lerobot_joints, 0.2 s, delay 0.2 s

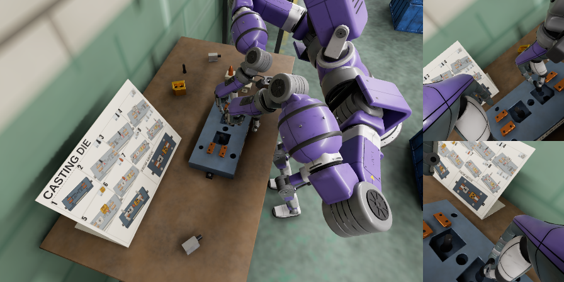R joints 141 28 -104 133 60 -79 115, 429 12 87, 0 16 -99, 100 0 0, 2, tips 15 34 124, 16 56 126, 6 44 66, -10 42 59. L joints 139 70 -77 141 89 -79 49, 393 160 192, 0 1 -100, -91 42 0, 49, tips 15 -2 125, 15 -91 126, 6 -43 74, -10 -40 66. Torso joints 349. Base. Camera 485 636 792, 0 -57 -82, -100 2 -2
{"right_j1.pos": 140.7, "right_j2.pos": 27.6, "right_j3.pos": -104.3, "right_j4.pos": 133.2, "right_j5.pos": 59.8, "right_j6.pos": -78.6, "right_j7.pos": 115.0, "right_grip.pos": 2, "right_thumb_x.pos": 15.4, "right_thumb_y.pos": 33.6, "right_thumb_z.pos": 124.2, "right_index_x.pos": 16.0, "right_index_y.pos": 56.4, "right_index_z.pos": 125.7, "right_middle_x.pos": 6.2, "right_middle_y.pos": 44.0, "right_middle_z.pos": 66.0, "right_ring_x.pos": -10.0, "right_ring_y.pos": 42.1, "right_ring_z.pos": 59.3, "left_j1.pos": 139.1, "left_j2.pos": 70.2, "left_j3.pos": -76.9, "left_j4.pos": 140.6, "left_j5.pos": 89.1, "left_j6.pos": -79.0, "left_j7.pos": 48.7, "left_grip.pos": 52, "left_thumb_x.pos": 15.4, "left_thumb_y.pos": -2.4, "left_thumb_z.pos": 124.7, "left_index_x.pos": 15.3, "left_index_y.pos": -90.5, "left_index_z.pos": 125.7, "left_middle_x.pos": 6.5, "left_middle_y.pos": -43.2, "left_middle_z.pos": 74.1, "left_ring_x.pos": -9.8, "left_ring_y.pos": -40.4, "left_ring_z.pos": 66.1, "t1.pos": 348.9, "forward.pos": 0.0, "left.pos": 0.0, "turn_left.pos": 0.0}

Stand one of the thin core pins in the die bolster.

{"right_j1.pos": 137.8, "right_j2.pos": 26.9, "right_j3.pos": -106.5, "right_j4.pos": 133.5, "right_j5.pos": 54.8, "right_j6.pos": -79.0, "right_j7.pos": 116.8, "right_grip.pos": 0, "right_thumb_x.pos": 15.2, "right_thumb_y.pos": 40.1, "right_thumb_z.pos": 122.8, "right_index_x.pos": 16.8, "right_index_y.pos": 50.2, "right_index_z.pos": 124.2, "right_middle_x.pos": 6.2, "right_middle_y.pos": 43.9, "right_middle_z.pos": 65.8, "right_ring_x.pos": -10.0, "right_ring_y.pos": 41.3, "right_ring_z.pos": 60.0, "left_j1.pos": 139.1, "left_j2.pos": 70.2, "left_j3.pos": -76.9, "left_j4.pos": 140.6, "left_j5.pos": 89.1, "left_j6.pos": -78.9, "left_j7.pos": 48.7, "left_grip.pos": 51, "left_thumb_x.pos": 15.3, "left_thumb_y.pos": -2.5, "left_thumb_z.pos": 124.7, "left_index_x.pos": 15.4, "left_index_y.pos": -90.8, "left_index_z.pos": 125.6, "left_middle_x.pos": 6.5, "left_middle_y.pos": -43.2, "left_middle_z.pos": 73.5, "left_ring_x.pos": -9.8, "left_ring_y.pos": -40.4, "left_ring_z.pos": 66.2, "t1.pos": 348.9, "forward.pos": -0.1, "left.pos": 0.2, "turn_left.pos": 0.0}
